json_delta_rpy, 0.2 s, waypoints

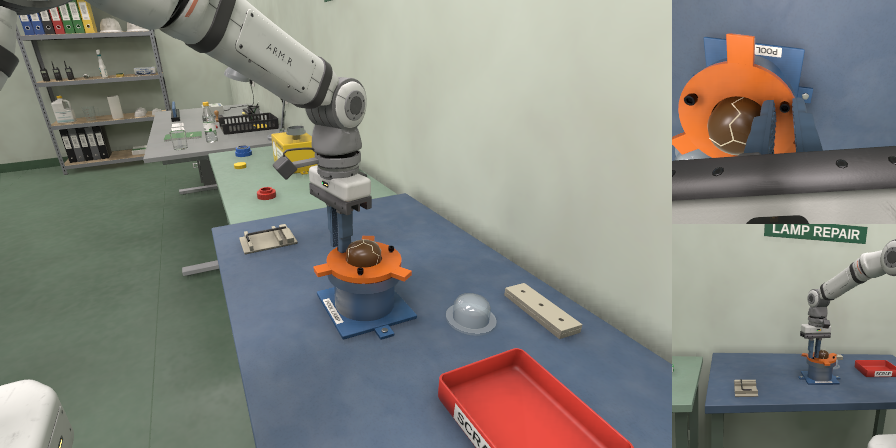R 595 240 110, -1 0 -100, -19 98 0, 16. Camera 385 -311 419, 31 85 -42, 93 -36 -4

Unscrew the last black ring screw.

{"arm": {"position": {"x": -0.5, "y": 0.2, "z": -0.3}, "rotation": {"roll": 0.0, "pitch": 0.0, "yaw": 1.0}, "grip": 0.00}}
